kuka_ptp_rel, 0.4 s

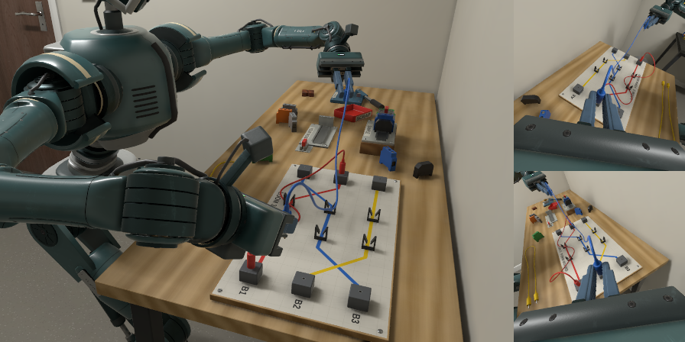R joints 90 73 -81 72 -37 77 -71, 522 -377 198, 31 80 -51, 93 -37 -1, 12. L joints 97 69 -89 98 -44 52 -51, 517 214 207, 33 -80 -50, -93 -38 0, 13. Torso joints 278. Base. Camera 637 -817 498, -28 85 -45, 95 32 1

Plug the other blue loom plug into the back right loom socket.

R: PTP_REL {A1 -0.58, A2 0.40, A3 -0.03, A4 0.21, A5 0.22, A6 -0.19, A7 -0.61}
R: GRIP(0.2)
L: PTP_REL {A1 -0.73, A2 0.39, A3 -0.13, A4 0.70, A5 -0.10, A6 -0.74, A7 -0.43}
L: GRIP(0.0)
